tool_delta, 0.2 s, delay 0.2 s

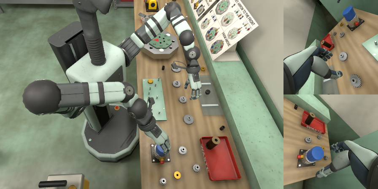R 89 665 224, 1 100 0, 79 -1 -61, 81, tips 12 -10 103, 18 89 104, 3 90 105, -11 89 102. L 268 695 486, -1 100 0, -32 0 95, 56, tips 12 -5 104, 17 -73 105, 3 -74 105, -10 -74 102. Base. Camera 845, 3 83 56, 100 -4 0

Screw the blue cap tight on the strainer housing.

R488488484500500500500t500499500i500500500m500500499r500501500 L500499500500500500501t500500500i500500500m500500500r500500500 B500500500
